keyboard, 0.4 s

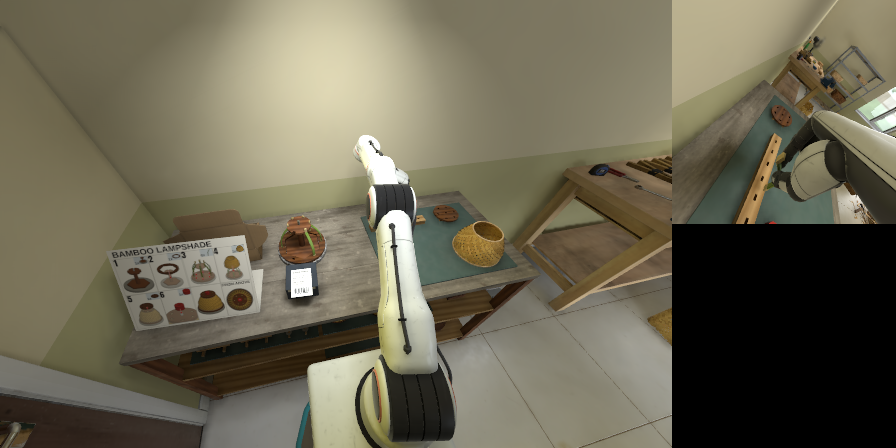R 258 652 817, 6 99 -8, 99 -4 16, 0, tips 22 51 177, 23 80 178, 9 62 93, -14 58 82, -30 58 74. Base. Camera 823, 0 71 71, 100 0 0

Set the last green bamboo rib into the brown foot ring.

> a90 r32 s52 k2 e6 j1 middle 0 2 -2 ring 0 1 0 little -1 1 -1
